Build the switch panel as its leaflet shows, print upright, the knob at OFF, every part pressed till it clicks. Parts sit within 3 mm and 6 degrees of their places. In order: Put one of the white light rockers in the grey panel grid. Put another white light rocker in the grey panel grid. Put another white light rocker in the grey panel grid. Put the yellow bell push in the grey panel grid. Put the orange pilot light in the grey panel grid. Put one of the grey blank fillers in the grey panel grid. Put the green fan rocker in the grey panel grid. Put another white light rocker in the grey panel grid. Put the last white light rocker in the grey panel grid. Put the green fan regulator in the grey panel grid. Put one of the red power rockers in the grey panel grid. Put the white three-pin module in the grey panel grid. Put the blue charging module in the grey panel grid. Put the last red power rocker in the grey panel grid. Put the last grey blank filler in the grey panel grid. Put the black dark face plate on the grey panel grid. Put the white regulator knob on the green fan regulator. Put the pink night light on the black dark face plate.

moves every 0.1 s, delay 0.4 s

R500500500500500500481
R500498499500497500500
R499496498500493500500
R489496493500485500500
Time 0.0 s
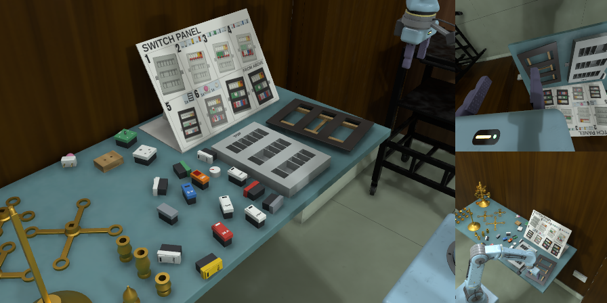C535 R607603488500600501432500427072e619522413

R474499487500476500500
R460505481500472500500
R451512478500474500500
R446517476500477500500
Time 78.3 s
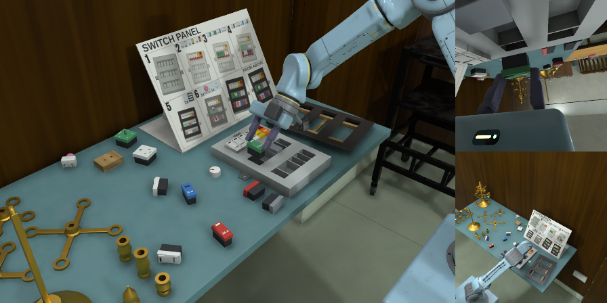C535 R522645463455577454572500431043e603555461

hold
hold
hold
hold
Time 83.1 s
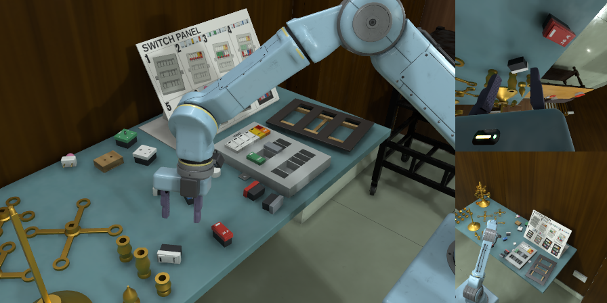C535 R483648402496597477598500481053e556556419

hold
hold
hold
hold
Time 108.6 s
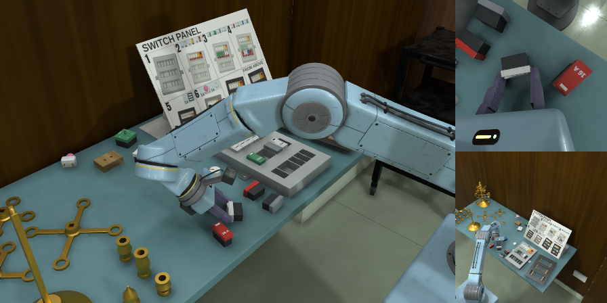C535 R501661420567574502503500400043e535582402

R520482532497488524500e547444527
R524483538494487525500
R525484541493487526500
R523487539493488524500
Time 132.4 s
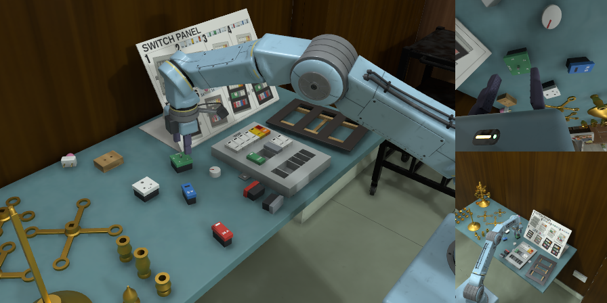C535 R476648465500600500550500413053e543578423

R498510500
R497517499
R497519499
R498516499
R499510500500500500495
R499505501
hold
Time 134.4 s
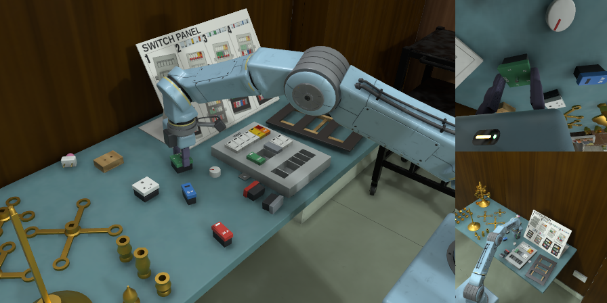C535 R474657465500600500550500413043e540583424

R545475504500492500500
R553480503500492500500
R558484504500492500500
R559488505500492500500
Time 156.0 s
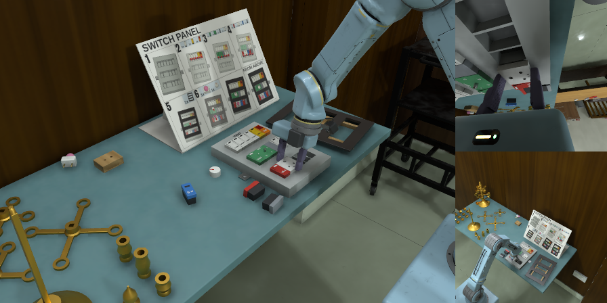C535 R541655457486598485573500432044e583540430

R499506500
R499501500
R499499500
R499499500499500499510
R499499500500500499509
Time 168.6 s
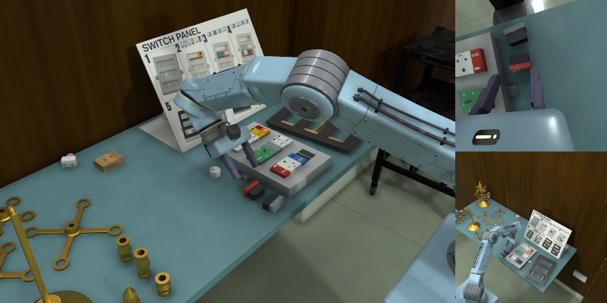C535 R507651443548574453430500429053e538582416

R503517498
R504518497
R504515496
R504511497
R502506499500500500495
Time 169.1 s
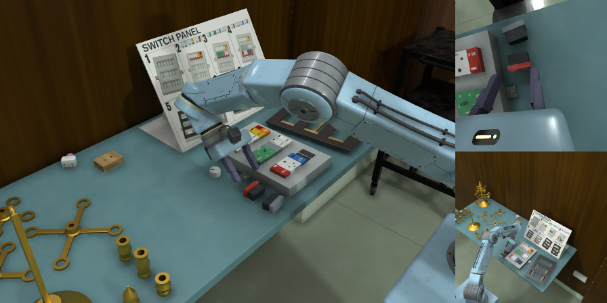C535 R507653442548574453430500429053e537583416

R501503500
R501501500
hold
hold
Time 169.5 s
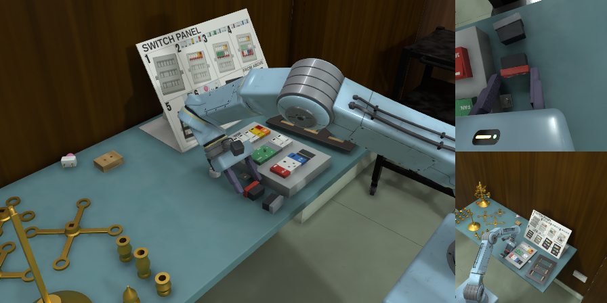C535 R509660441548574453430500428053e536585414

R500500500500500500485
hold
hold
hold
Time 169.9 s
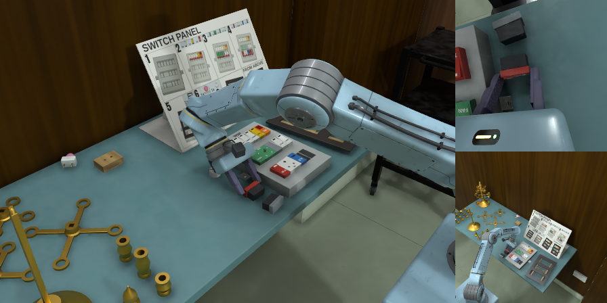C535 R509661441548574453430500428048e536585414

hold
hold
hold
hold
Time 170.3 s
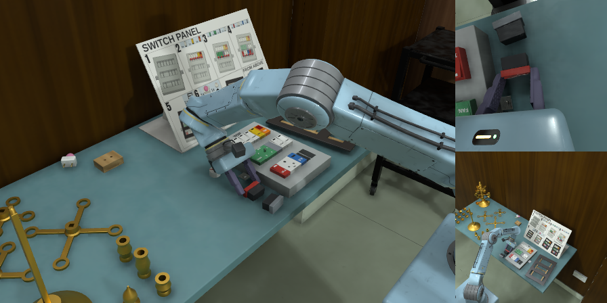C535 R509661441548574453430500428044e536585414

R500492500
R502483502
R510471507501498501500
R519464513503494503500e514467493
R525468516508487509500
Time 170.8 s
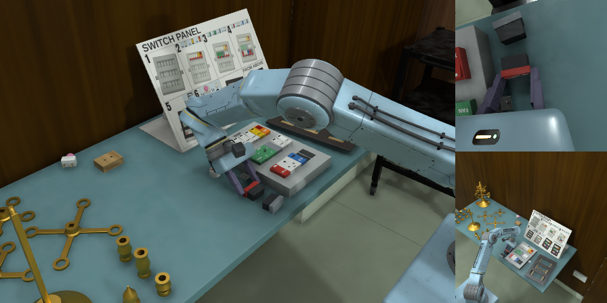C535 R509661441548574453430500428043e536585414

R526477515511480515500
R525483513512476519500e523454467
R523487512511476520500e526457470
R522490512510476522500
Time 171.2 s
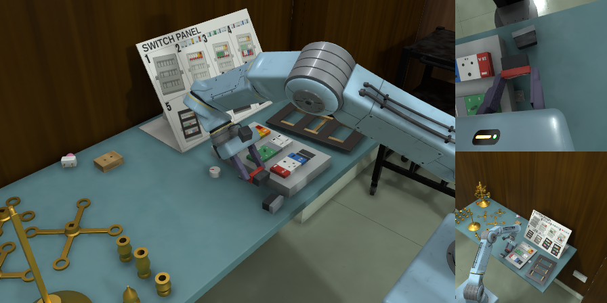C535 R514650444548576456433500426043e540576413

R523491513508475523500
R523492513506474525500
R522492513503474526500
R521493513501475525500
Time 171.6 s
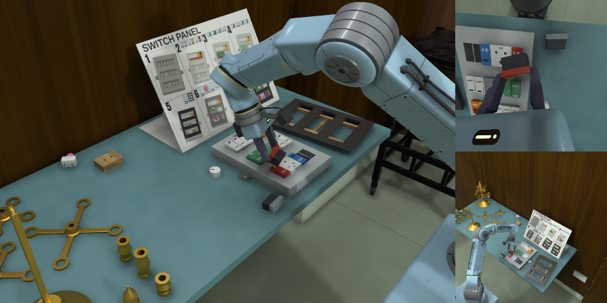C535 R524642450535592483460499408043e550556401

R518495512499477522500
R515498510497480520500
R515498510496481518500
R514499509494482517500e524498529
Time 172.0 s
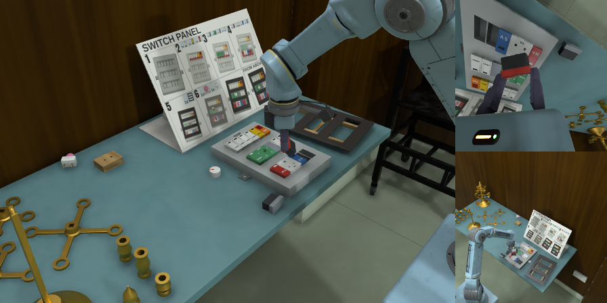C535 R534638455502600499498499400043e570538403

R513500509493482516500
R513502509491480517500
R514504510489478519500
R513508510488479518500
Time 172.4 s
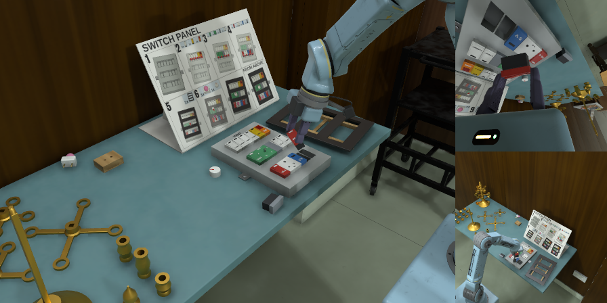C535 R542637460474596492530500404043e587531415

R510511508487480516500
R507513505490485511500e509523540
R504514503495493505500e507516526
R501510500e504508512
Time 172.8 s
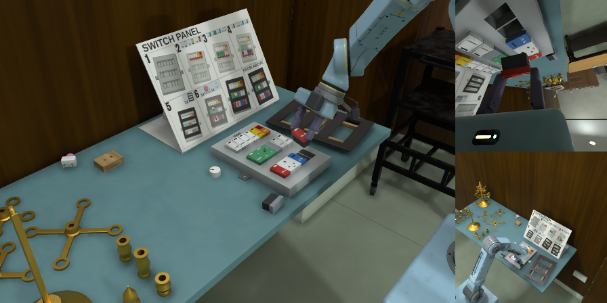C535 R548638464457585470556500417043e595534431

hold
hold
hold
hold
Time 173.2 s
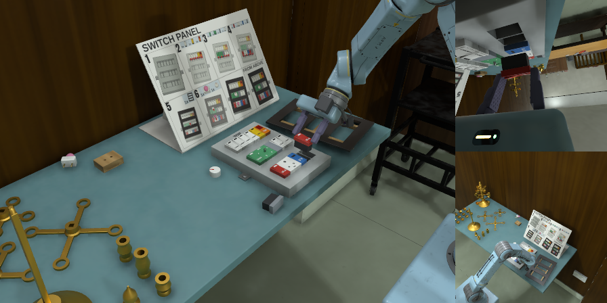C535 R551643467452572450573500431043e598543447

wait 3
R501502500
R501504501501499500500e504502504
R500509501e507505509
R500514500e507508513
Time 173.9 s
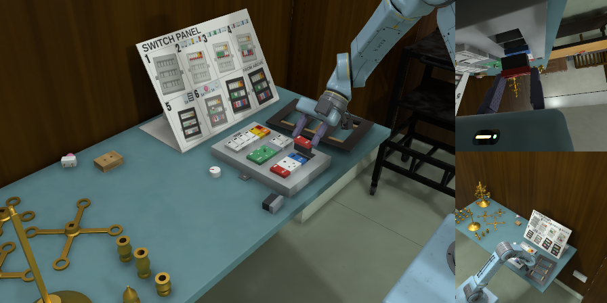C535 R551644466452572450573500431043e599544448

R500516500e506509514
R501514500e504508511
R500508500e502505506
hold
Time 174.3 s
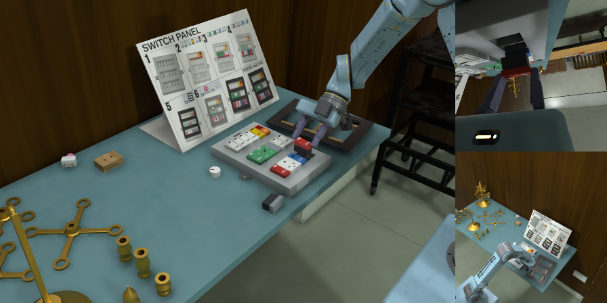C535 R551646467453573450573500432043e600545450

R500502500
hold
R500503500
R500508500
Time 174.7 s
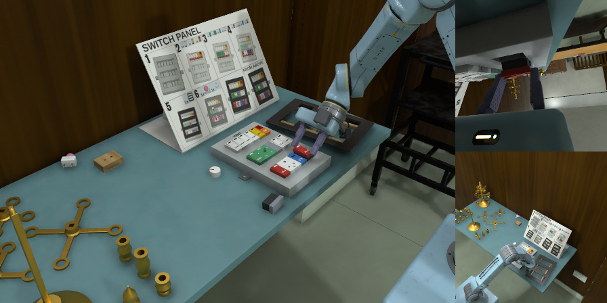C535 R551651467452572450573501432043e602548454

R500513500e501508509
R500515500e504510511
R500516500e503511511
R500516500e498509508
Re496505504
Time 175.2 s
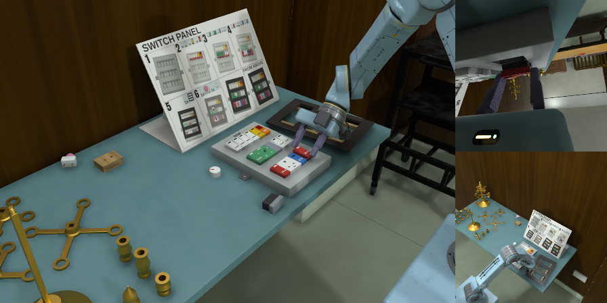C535 R551653467452572450573501432043e602549455

hold
hold
R500505500e501502502
R500500500e506500501
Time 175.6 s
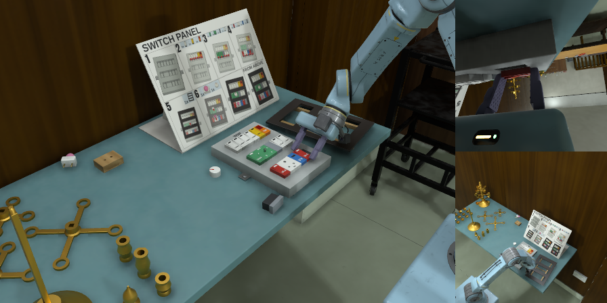C535 R551655467451571450573502432043e605551458

R500498500e503499500
R500498500499500498510e500498499
R500498500499500499509
R500498500
hold
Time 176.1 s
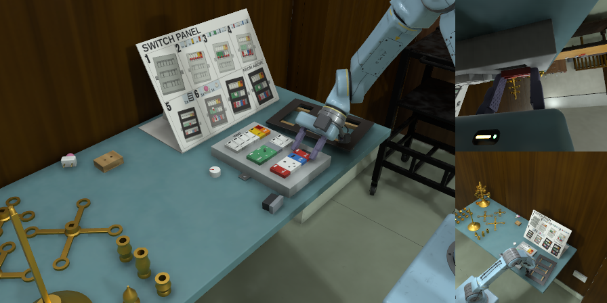C535 R551655467452572450573502432043e607551459

hold
hold
R500492500
R499484497501500499500
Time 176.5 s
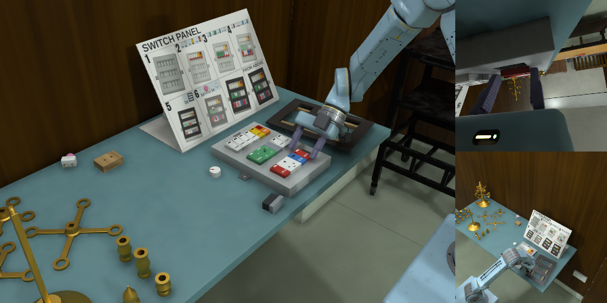C535 R551654467453572450573500432053e607551458

R493479486507499494500
R486479474514497488485
R479485464517496484500e477470450
R476492460518497484500e479478456
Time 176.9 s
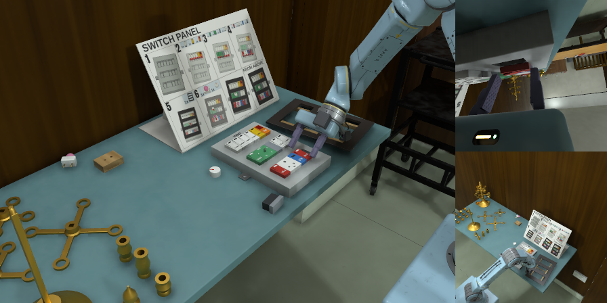C535 R551652466453573450573500432053e607550458

R475498461518497485500e478485462
R476501462517497486500e474491463
R477504464516497486500e471496465
R480507469515498487500e470500470
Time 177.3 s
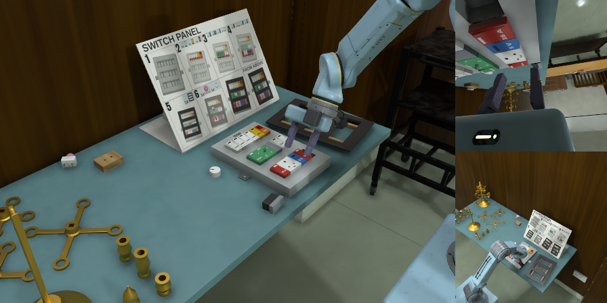C535 R544644454469588464576500435038e600538441

R484509475514498490500e472503475
R490511485510498493500e478505482
R495509492506499496500e485505489
R498505497503500498500
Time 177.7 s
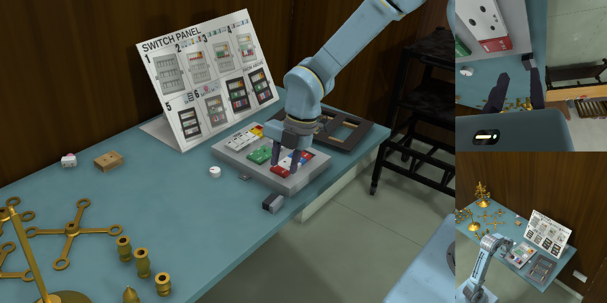C535 R534645438490599487579500438038e590534425

hold
hold
hold
hold
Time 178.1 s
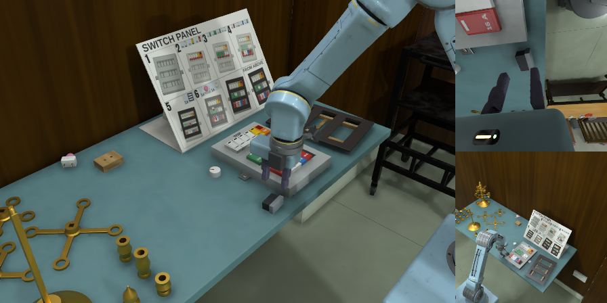C535 R530649432499600500580501440038e580535417

hold
R500503500499500499500
R499508498498500497500
R498516497497500496500
R499522496497500496500
R499523496
R499520496499500499500
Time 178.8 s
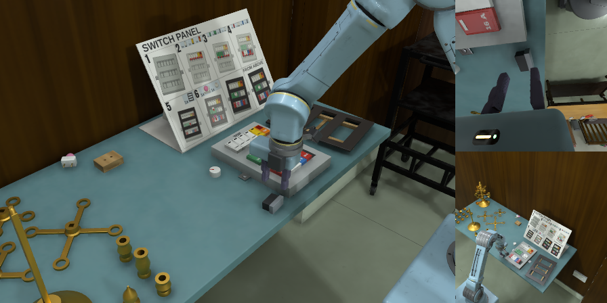C535 R530649432500600500580500440038e579536417

R500514498
R500509500500500500495
hold
R499501500
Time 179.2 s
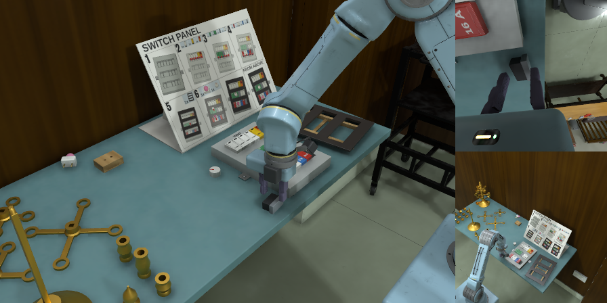C535 R529658431505600496580494440038e573541420

hold
R500500501500500500485
hold
R500500500
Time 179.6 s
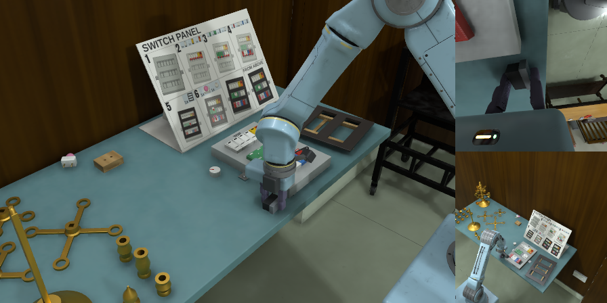C535 R529662430506600496580493440033e570544421

hold
hold
hold
hold
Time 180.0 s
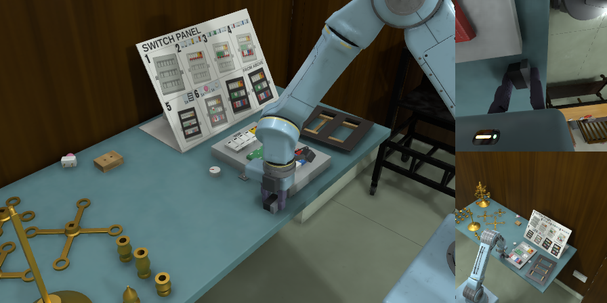C535 R529662431506600496580493440029e570544421

hold
R500493500
R499486500500502500500
R496483500500511500500
R493486499500521500500
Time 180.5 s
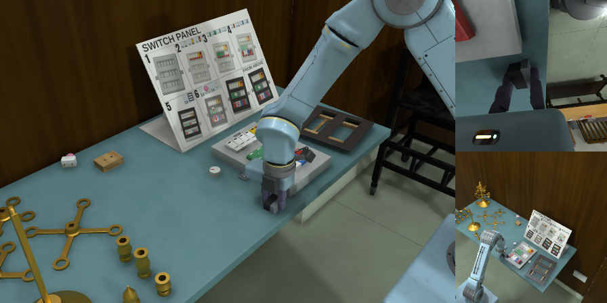C535 R529662430506600496580493440028e570544421

R491493498500526500500
R491502498500526499500
R492511499500521499500
R495517499500514500500
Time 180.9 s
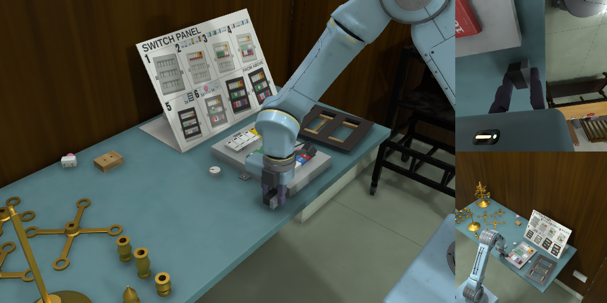C535 R528657430505600495576493435028e572541420

R498516500501507500500
R500511499
R500505499500500500500
hold
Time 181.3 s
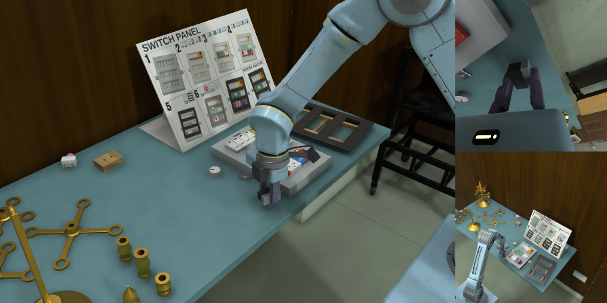C535 R525657430504600494547493412028e570542417

R500501500500500500500
hold
hold
hold
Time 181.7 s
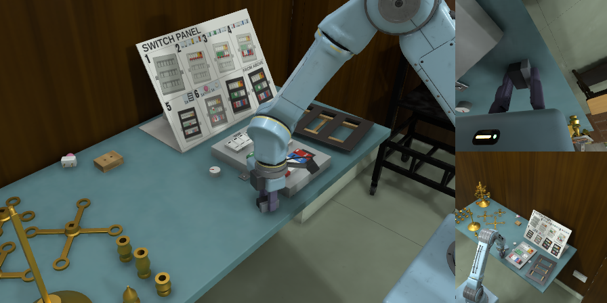C535 R524662429503600494542493409028e567545417

R500501501500500500510
hold
hold
hold
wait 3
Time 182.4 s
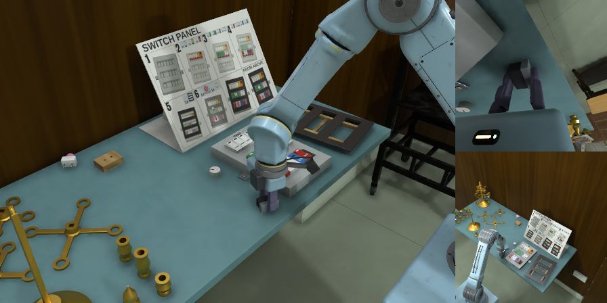C535 R524662430503600494541493409028e567545417

hold
R501492499500500500514
R501484498500502500500
R499479496500511501500
R497480495500521502500
R496483494501530504500
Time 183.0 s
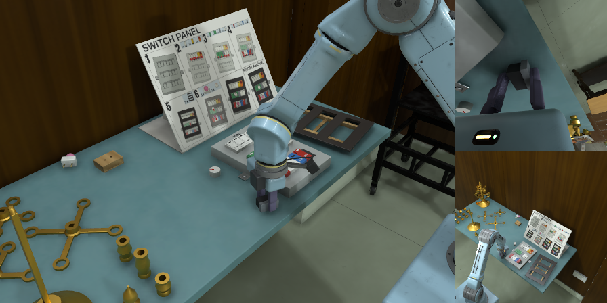C535 R524662430503600494541493409039e567545417

R495488493501535504500
R494492493502537504500
R495494495502537504500
R495495496503538503500
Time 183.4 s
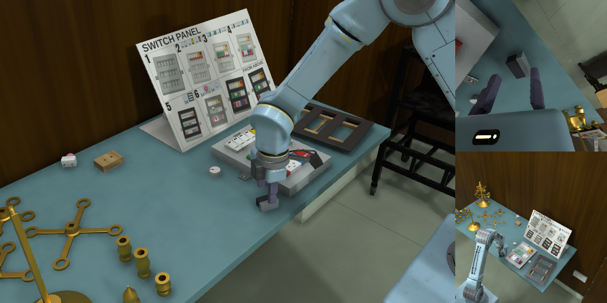C535 R524655428500600494526494404053e571540414

R495496497504538502500
R496498497504537502500
R497500499504536502500
R498502501504532502500
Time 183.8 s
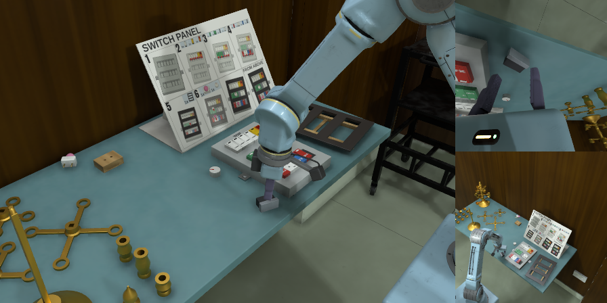C535 R522650425491600499473496404053e573537405

R498504501504526501500
R499504502503518500500
R499504501501511500500
R500503500500505500500
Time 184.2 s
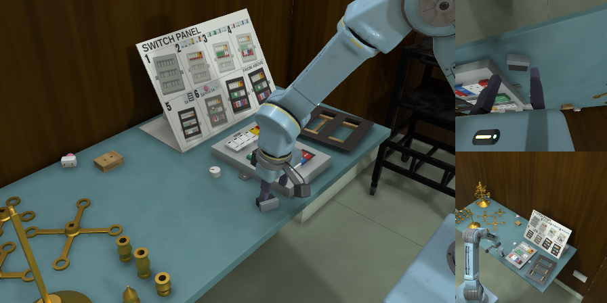C535 R520649425490599509426499433053e570537392

R500501500500502500500
R500500500
hold
hold
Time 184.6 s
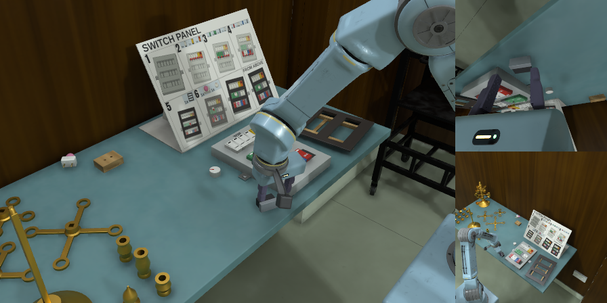C535 R519651425492598516410500457053e566539385

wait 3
R500501500502500501500
R500501500505500502500
R500503500510500504500
R499505500514500506500
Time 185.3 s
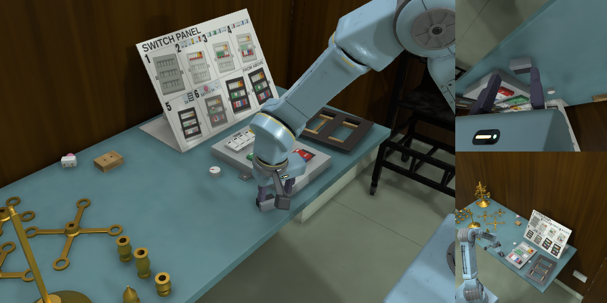C535 R519651425493598516409500459053e566540385

R499506500516500507500
R499507500518500508500
R500508501519500509500
R499509501518500508500
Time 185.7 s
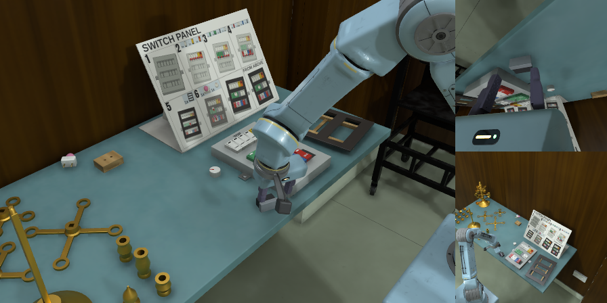C535 R519652425490597523409500459053e566540380

R498512503512500506500
R497515505506500503500
R498513506
R499508503500500500495
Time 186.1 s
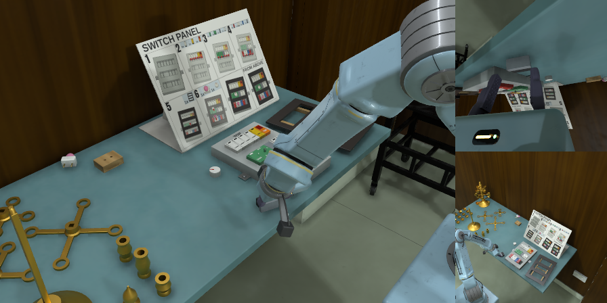C535 R519655425479586547409500459053e562548361

R500504501
R501501501500500500483
hold
hold
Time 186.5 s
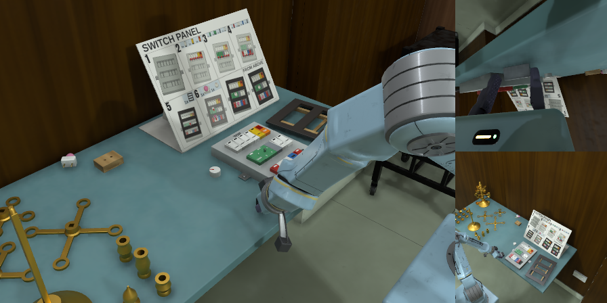C535 R518660427474578557409500459053e556557353

hold
hold
hold
hold
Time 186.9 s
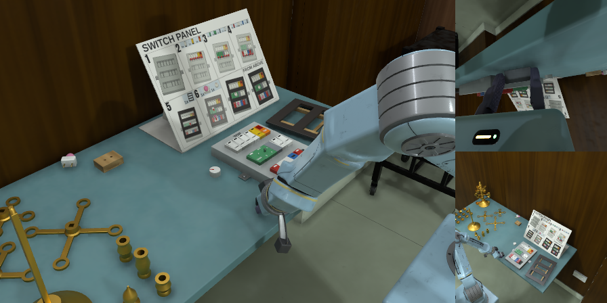C535 R518661427474578556409500459044e555557354

hold
R500492500
R501484502499501499500
R504476508492507497500
R507472515483514494500
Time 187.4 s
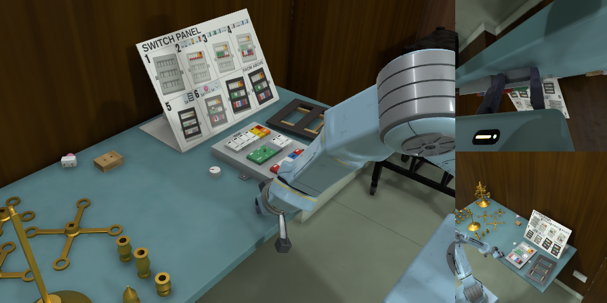C535 R518661427474579556409500459043e555557354

R512472525476519493500e515468555
R516475531473521494500
R517480534472521496500e507485559
R518482536473521498500e504493556
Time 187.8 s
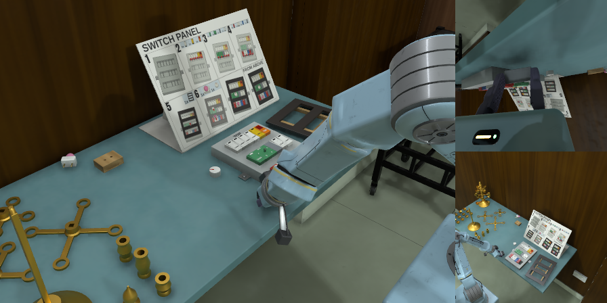C535 R519655428478581554407500462043e559552357

R517486534473520500500e503498556
R519488534474520502500
R519490534475520504500
R518492533475520506500
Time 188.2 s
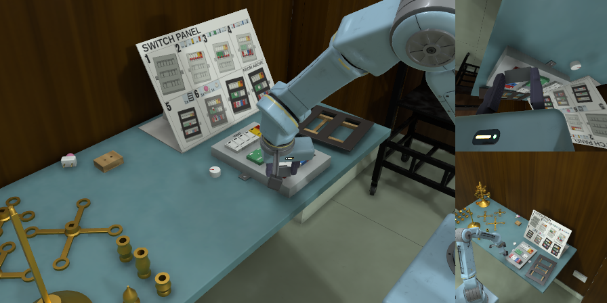C535 R525644441497597523400499492043e564541381

R519493533475520508500
R520496534474521510500
R520500534474521513500
R519505532476521515500
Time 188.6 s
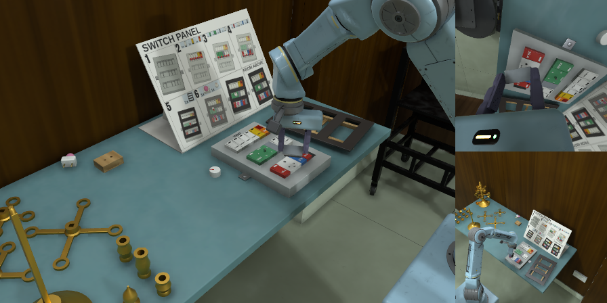C535 R533639456496599485402500522043e566541404

R516511526480519515500
R510515516486515511500
R505517507492508506500
R501512501
